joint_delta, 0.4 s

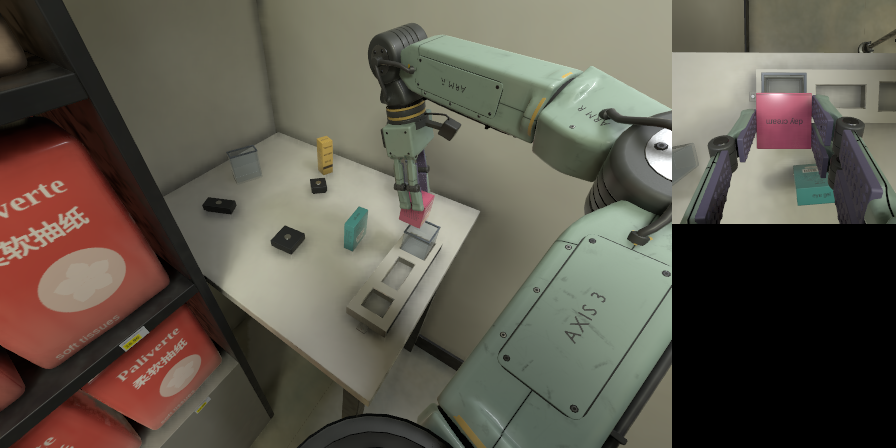R joints 38 117 -91 90 -70 107 159, 724 20 158, -10 -31 -95, -95 31 0, 46. Torso joints 619. Base. Head 18 45. Camera 234 26 531, 68 22 -70, 31 -95 0

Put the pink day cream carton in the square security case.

R538488507535487491497496 E500500
